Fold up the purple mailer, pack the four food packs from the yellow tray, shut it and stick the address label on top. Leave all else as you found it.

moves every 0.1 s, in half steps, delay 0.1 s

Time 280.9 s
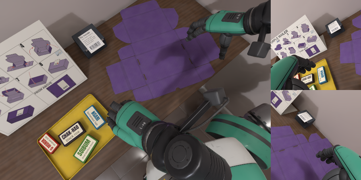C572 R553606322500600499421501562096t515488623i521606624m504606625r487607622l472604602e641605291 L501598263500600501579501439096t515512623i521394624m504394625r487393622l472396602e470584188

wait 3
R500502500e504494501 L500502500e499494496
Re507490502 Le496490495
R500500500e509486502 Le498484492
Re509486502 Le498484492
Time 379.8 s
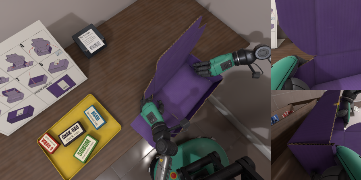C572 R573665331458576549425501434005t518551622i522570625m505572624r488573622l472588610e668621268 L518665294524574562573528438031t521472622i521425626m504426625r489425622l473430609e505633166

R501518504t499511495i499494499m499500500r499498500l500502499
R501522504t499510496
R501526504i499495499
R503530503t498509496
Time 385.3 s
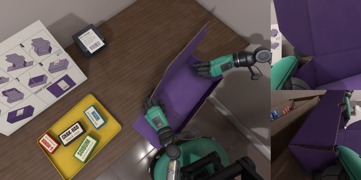C572 R573665331458573554424504435005t515550623i520569625m504571624r487572621l473589609e669621266 L519666293505567574564555446029t526468621i520422626m504427625r488432622l473430609e519638162

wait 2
L495500497t491515504i501503500m500497500r500497501l500497501
L490486493498498501500t490525505i501491502m500485502r499484502l499486500
L479472485493496498500t491536503i501478500m500476501r500475502l498475497
L475466480486494496500t492537500i501474498m500475500r500468499l499475495
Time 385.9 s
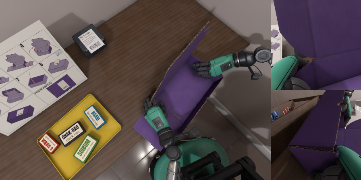C572 R573665331458573553424504435005t515551623i520569625m504571624r487572621l473589609e669622266 L519663292505568573564554446047t522479625i521417628m504417627r487422624l472421610e516637160

L471462473477490492500t492533494i500482496m500482498l501483495
L472458469469488488500t491523493i500492498r500487498l502492496
L480452468464490490500t496510496l501495497e440470509
L494452466460494493500t500499501e445472518
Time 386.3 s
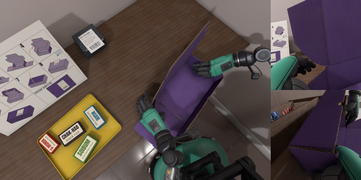C572 R573665332457573553425503434005t515551623i520570625m504572624r487573621l473589609e669622266 L514656285506578562571540442096t514517621i521394624m504394625r487394622l473400604e506632159

L513450467460504497500t502495502l499496498
L532452468461512503500
L553454476462516507500
L567462487465516508500
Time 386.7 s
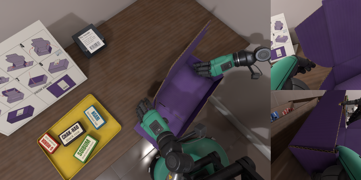C572 R573665332456573552425503434005t515551623i520570625m504572624r487572621l473589609e669621266 L518647277508592539569523431096t515513622i521394624m504394625r487393622l472396602e499629166

L580474503469514509500
L589486518474512510500
L594492529478510511500
L594496531480510510500e554516605
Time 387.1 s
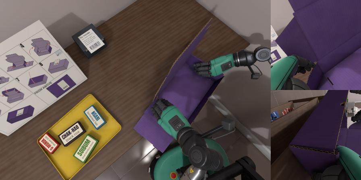C572 R573665332456573553425503434005t515551623i520570625m504572624r487572621l473589609e669622266 L532643276505597522562514423096t515513623i521395624m504394625r487393622l472396602e504633179

L593500533480510510500e556508598
L587508533477510507500e561502588
L568528532472508498500e560500568
L546550530466506489500e549500546
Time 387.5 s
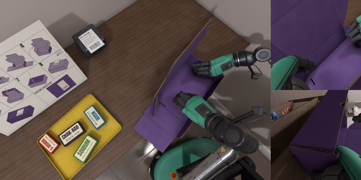C572 R573665332456573553425503434005t515551623i520570625m504572624r487572621l473589609e669622266 L552643281500600505555504417096t515513623i521395624m504394625r487393622l472396602e519635202

R501532502 L523566529463502482500e530496531
L510570526467500479500e504488526
L502564520476500482500e483486520
L500556515484500488500e477488513
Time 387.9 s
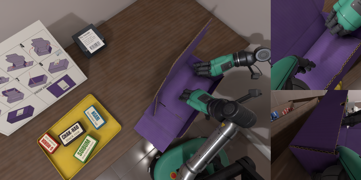C572 R573665332456573553425503434005t515551623i520570625m504572624r487572621l473589609e669622266 L558655285512598481553478418096t515513623i521395624m504394625r487393622l472396602e521633208

L498544509e475488507
L498536507e474488504
L497524505e481492499
Lt500499501m500498500
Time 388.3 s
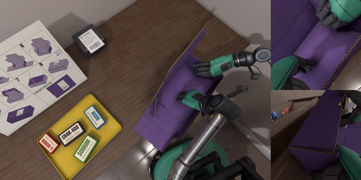C572 R573665331457573553425504434005t514550623i520569625m504572624r487572621l473589609e669622266 L558662286515596478552473419096t515513622i521395624m504396625r487393622l472396602e517631209

R504532505501496502500 L499514502
Lm500496501
hold
Lm500495501
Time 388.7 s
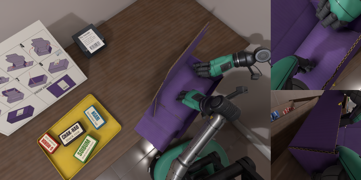C572 R573665331457573553425504434005t514551623i520569625m504572624r487572621l473589609e669621266 L558663286514597479552475419096t515512623i521395624m504396625r487393622l472396602e516631209

Lm500494500
hold
Lm500493500
hold
Lm500492500
Lm500492499
Lm500491499
R504530505 L499516504
R504522505 L497522505m500491499
R504514505 L497526505m501490499
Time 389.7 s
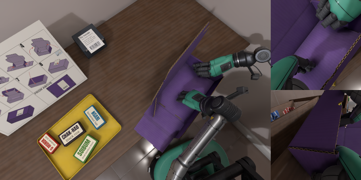C572 R573665331457573553425504435005t514551623i520569625m504572624r487572621l473589609e669621266 L558663286514597479552475419096t515512623i521395624m504396625r487393622l472396602e516631209

R504508505
R504506505 Lm501486499
R501506504 L499522498m501485499
Lm501484499
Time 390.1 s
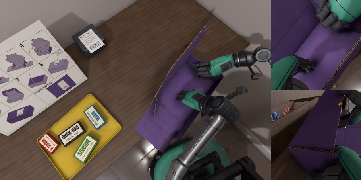C572 R573665332457573554425504434005t515551623i520569625m504572624r487573622l473589609e669621266 L558663287513597480553476418096t515512623i521395624m504399625r487393622l472396602e516631209

Lm501483498
R503506503 Lm502482498
Lm502481498
Lt503484502
Rt502522488 Lt503481502
Lt503482501
Lt502480497
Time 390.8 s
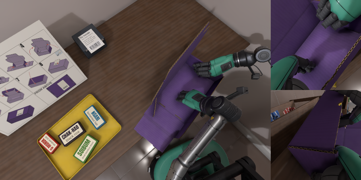C572 R573665331457573554425504434005t515551623i520569625m504572624r487573622l473589609e669621266 L558663287513597480553476418088t518499625i521395624m504398625r487393622l472396602e516631209

Lt502480495
Lt502483495
Lt501494498
Lt500501502
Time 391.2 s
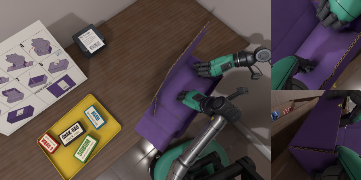C572 R573665331457573554425504434005t515551623i520569625m504572624r487573622l473589609e669621266 L558663287513597481553477418068t520479621i521395624m504397625r487393622l472396602e516631209

Lt500498501
hold
hold
Lt498509503
Lt497514504
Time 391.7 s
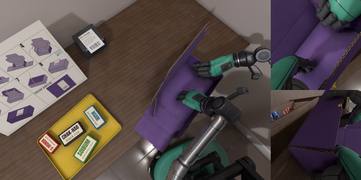C572 R573665331457573554425504434005t515551623i520569625m504572624r487573622l473589609e669621266 L558663287513597481553477418069t520479623i521395624m504397626r487393622l472396602e516631209

Lt497511503
Lt498507501
Lt499497500
hold
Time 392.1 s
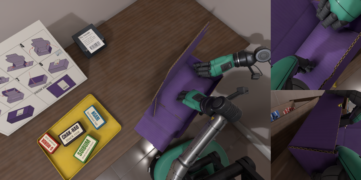C572 R573665331457573554425504434005t515551623i520569625m504572624r487573622l473589609e669621266 L558663287513597480553477419084t518494626i521395624m504397626r487393622l472396602e516631209

hold
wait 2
Rt502520490i500489497 Lt497510498i500505501m500504499r500505500l500503502
hold
Rt501518491i500490497m500497499r500497499 Li500506501m500505500l500504502
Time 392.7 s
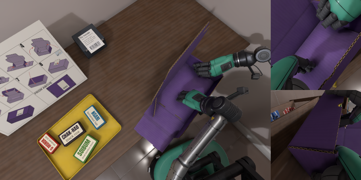C572 R573665332457573554425504434005t515550623i520569625m504572624r487573622l473589609e669621266 L558663287513597480553477419083t517496625i521398625m504399624r487396622l472397603e516631209

Ri500490498m500498500 Li500505500m500507501r500503499l500504502
Rt501517492i500491498 Li500505500m501507501r500503499
Li500506500m501507501r500504500l500501500
Li501508501m500506501r500506500l500501500
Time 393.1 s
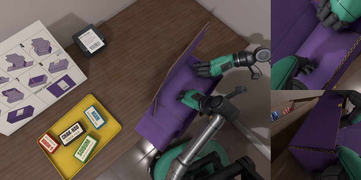C572 R573665332457573553425504434006t515550623i520570625m504572624r487573621l473589609e669621266 L557663288514597481553476418084t515502624i520400624m504405625r488401621l472402605e516631209

Rt501516492 Li501510501m500506500
Lr500505500l500504502
Rr501498500 Li500511501m500505500r500505500l500509504
Rt501516493 Li500512502m500505501r500505500l500514504
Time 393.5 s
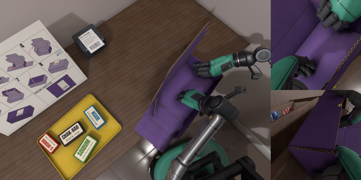C572 R573665332457573553425504434006t515550623i520569625m504572624r487573621l473589609e669621266 L557664288514597481553476418081t515502624i521400623m504412625r488407621l472404606e516631208

Lm500505500r500505500l500511502
Li500513502m500505500r500505500
Li500512502m500505500r500505500l500504500
Rt501518492i500489498m500495499r500497499 Lm500505500r500505500l500504500
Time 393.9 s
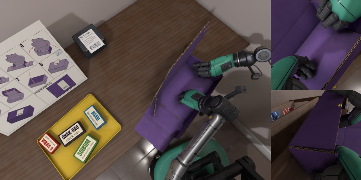C572 R573665332457573553425504434006t515550623i521570625m504572624r488573622l473589609e669621266 L557664288514597481553476418078t515502624i521401624m504418625r488414621l472417609e516631208

Lm500505500r500505500l500504500
Lm500505500r500505500l500504500
Li501507502m500505500r500505500l500504500
Lm500505500r500505500l500504500
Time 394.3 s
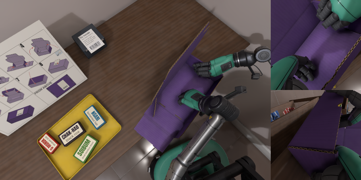C572 R573665331457573553425504434005t515550623i521569625m504572625r488573621l473589609e669621266 L557664288514597481553476418074t515502624i520401624m504424625r488419621l473422609e516631208

Li500506501m500505500r500505500l500504500
Li500505501m500505500r500505500l500504500
Lm500505500r500505500l500505500
Lm500505500r500505500l500505500
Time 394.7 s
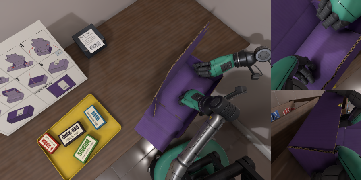C572 R573665331457573553425504434005t515550623i521569625m504572625r488573621l473589609e669621266 L557664287514597481553476418071t515502624i521401624m504431625r488426621l473427609e516631208

Lm500505500r500505500l500505500
Lm500505500r500505500l500505500
Lm500505500r500505500l500505500
Lm500505500r500505500l500505500
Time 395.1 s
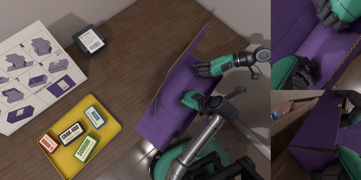C572 R573665331457573553425504434005t515550623i521569625m504572625r488573621l473589609e669621266 L558664287514597481553476418067t515501624i520401624m504438625r488433621l473435609e516631208

Lm500505500r500505500l500506500
Lm500505500r500505500l500506500
Lm500505500r500505500l500506500
Lm500505500r500505500l500506500
